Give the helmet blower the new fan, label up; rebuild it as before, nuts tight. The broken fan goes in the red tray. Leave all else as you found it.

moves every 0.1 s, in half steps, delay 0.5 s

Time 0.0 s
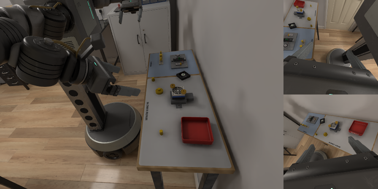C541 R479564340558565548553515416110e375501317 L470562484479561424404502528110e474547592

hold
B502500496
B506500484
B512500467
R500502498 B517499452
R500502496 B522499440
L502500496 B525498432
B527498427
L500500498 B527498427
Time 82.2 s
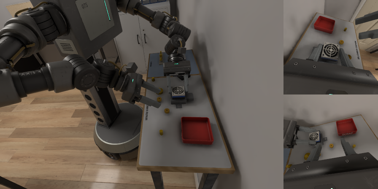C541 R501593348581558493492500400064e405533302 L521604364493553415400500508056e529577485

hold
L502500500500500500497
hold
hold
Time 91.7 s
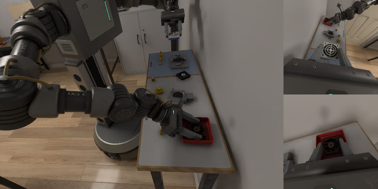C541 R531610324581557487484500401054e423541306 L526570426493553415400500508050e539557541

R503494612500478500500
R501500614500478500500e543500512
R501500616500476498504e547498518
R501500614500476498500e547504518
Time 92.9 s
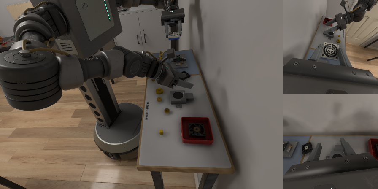C541 R532595373581557516519500402062e439534312 L526569426493553415400500508050e539556541

R505536528500494500500
R502526508
hold
hold
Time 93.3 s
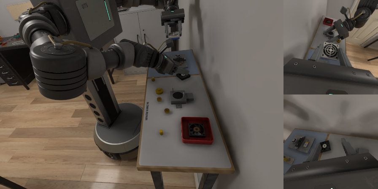C541 R532596397577556529535500406066e452536319 L526570427493553415400500508050e539556541

hold
R510512504
R518526505500502500497
R518534507
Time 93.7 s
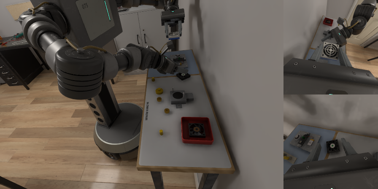C541 R533602405576556534541500409066e456542324 L527570426493553415400500508050e539556541

R514534505
R506532502
R502528500
R498516500
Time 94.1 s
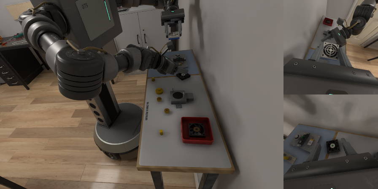C541 R533603405576556534541500409066e457543324 L526570427493553415400500508050e539557541

hold
R500500500
R500500500500500502497
hold
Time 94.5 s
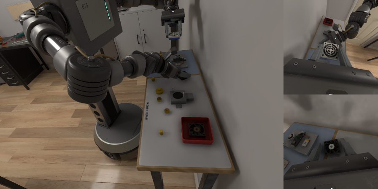C541 R537610406576556533540500408063e458549327 L527570427493553415400500508050e539557541

hold
hold
hold
hold
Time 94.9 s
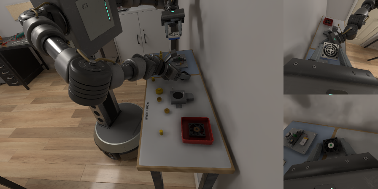C541 R536612406576556533540500409063e458551327 L526570427493553415400500508050e539556541

R500500500500500498497
hold
R498500500500500500497
hold
R500500500500500500497
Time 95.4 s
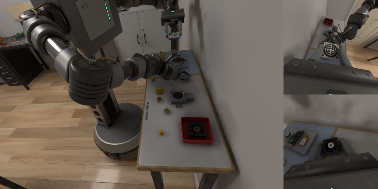C541 R536612406575557533540500409060e458550327 L526570427493553415400500508050e539557541

hold
R500500500500500500497
hold
R500500500500500500497
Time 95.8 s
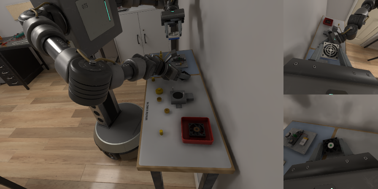C541 R536612406576556533540500409054e458551327 L526570426493553415400500508050e539557541

hold
R500500500500500500497
hold
hold
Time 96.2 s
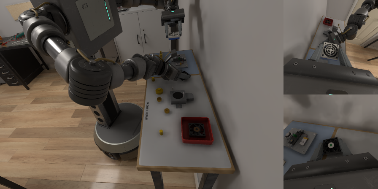C541 R536612406576556533540500409050e458551327 L526570426493553415400500508050e539557541

R500478500
R500454500e506462496
R500432498e508440494
R496424492500504500500e504434490
R489436466500514500500e489444480
R481456435500524500500e473456471
R474478415500530500500
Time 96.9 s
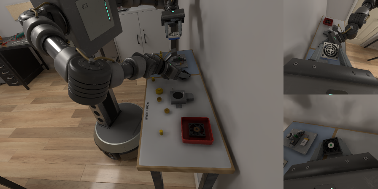C541 R537609406576556533540500409049e458550327 L527570426493553415400500508050e539557541

R470492407500532500500
R468498403500534500500
R470500403500534500500
R470498405500534500500e459482476
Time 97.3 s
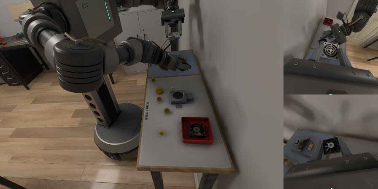C541 R535596402578556528534500406049e458538324 L527570427493553415400500508050e539557541

R472502413500532500500
R481512437500522500500
R489524466500512502500
R495520484
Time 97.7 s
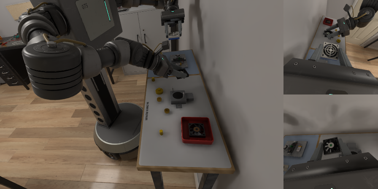C541 R529594382582556510512500401049e448534317 L526570426493553415400500509050e539557541

hold
hold
R498500502
hold
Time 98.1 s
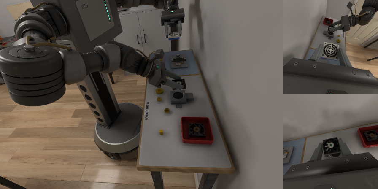C541 R524596367583556495493501400049e440533312 L526570427493553415400500508050e539557541

hold
hold
R498502502
R498506502
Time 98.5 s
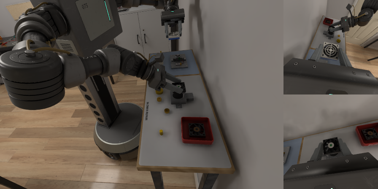C541 R524597366582556493492500400049e439535312 L526570427493553415400500508050e539557541

R498508500
R500508498
R500508500
R500506500
hold
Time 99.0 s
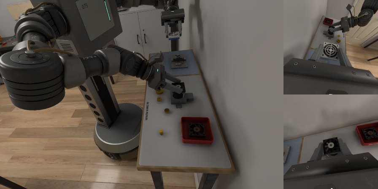C541 R523598366582556493492500400049e439535312 L526570427493553415400500508050e539557541

hold
R500510500
R500522500
R500528500
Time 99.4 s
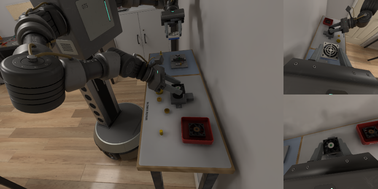C541 R523600366582556493492500400049e439537312 L526570426493553415400500508050e539557541

R500538500
R502532500
R502516500500502500515
hold
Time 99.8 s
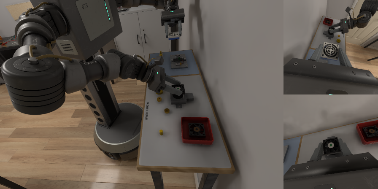C541 R523600366583556493492500400049e438538312 L526569427493553415400500508050e539557541

R502502500
hold
hold
hold
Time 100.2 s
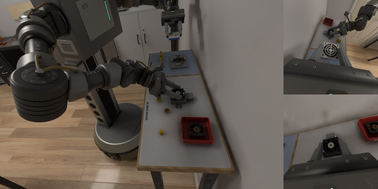C541 R523606366582557494492501400049e437544312 L527570426493553416400500508050e539557541

hold
hold
hold
R494482500 L497510474
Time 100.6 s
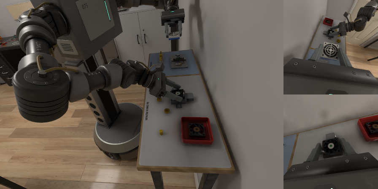C541 R523607366582556493491500400064e437545312 L527570426493553415400500508050e539557541

R486462501500498500497e498462492 L496520448
R478448491e489446488 L493528424
R467446479500500500500e475444483 L492532416
R452450462500502500497e445456474 L492534412
R440458447e412468466 L492532412
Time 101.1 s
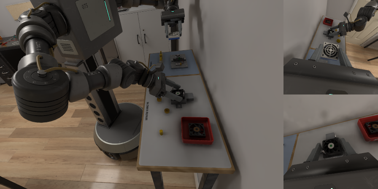C541 R523607366582556493491500400064e437545312 L526570427493553415400500508050e539557541

R435464437500500500497e390476465 L490534412
R439468439e389482473 L490534412
R452474452500500500497 L492532414
R464480466 L494534412
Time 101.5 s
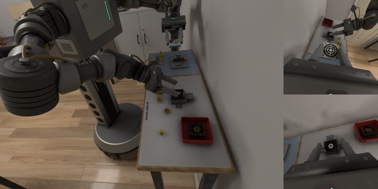C541 R519597364583556493492500400061e434536310 L525575413492553416400500509050e541562527

R483488483 L494534414
L494534414
R500500498 L494534414
L492534420
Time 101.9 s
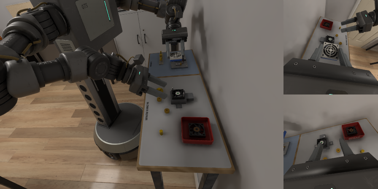C541 R506589352583556493491500400055e414530303 L524582395492553416400500509050e540567510

R500500500500500500497 L496534446
R500500502 L497534472
L502522492
hold
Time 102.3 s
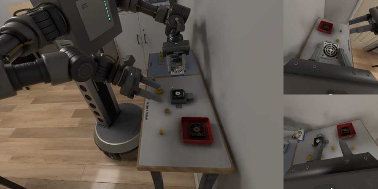C541 R501587348583556493491500400052e405529302 L522589377492553416400500509050e536571494

hold
hold
L498500500
L498502500
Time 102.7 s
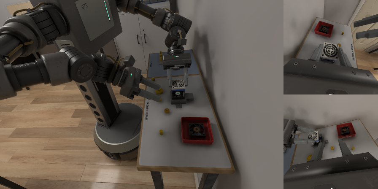C541 R501587348583556493491500400049e405529302 L521596364492553416400500509050e531573484

L498506500
L498508500
L500510500
L500510500
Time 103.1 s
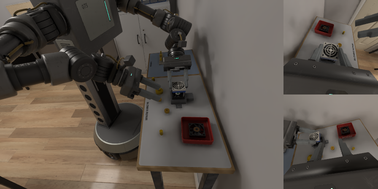C541 R502587348583556493491500400049e405529302 L521597364493553415400500509050e531574484

hold
hold
hold
hold
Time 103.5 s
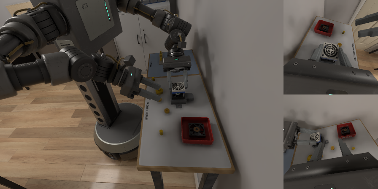C541 R502587348583556493491500400049e405529302 L521598364493553415400500508050e530575484

L500510500
L500518500
L498520500
L500514500500500500514
hold
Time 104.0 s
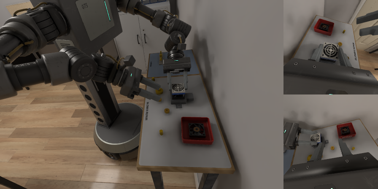C541 R502587348583556493491500400049e405529302 L521600364493553415400500509050e530575484

hold
hold
hold
hold
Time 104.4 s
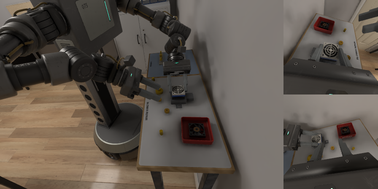C541 R502587348583556493491500400049e405529302 L521603364493553415400500508050e529577484

R506508504483482525496 L500486506
R512516505468466549500 L500470510
R518514501459454564500 L503460526
R516518501459446572497 L508456550500500500500
R510514500465442570500e615416559 L507460572
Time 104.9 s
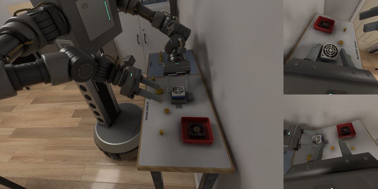C541 R502587348583556493491500400049e405529302 L521603364493553416400500508064e529577484

R506512502475444563496e601436558 L506470588
R506510502482448555500 L506478598
R506514504490450548500 L506482600
R506520504494448542497 L508484600
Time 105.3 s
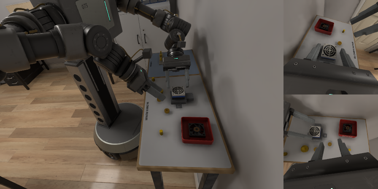C541 R504590348561579497520481404042e420517305 L521598368493553416400500508064e531575486

R506532502498448536500 L508484598
R504538502497454526500 L506486588
R502544500499462512500 L505488572
R498536500500476502500 L502492548
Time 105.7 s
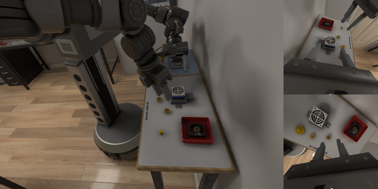C541 R506593349523597498563484424038e441504316 L523591386493553415400500508064e536573501

R498520498500490500500
hold
hold
hold
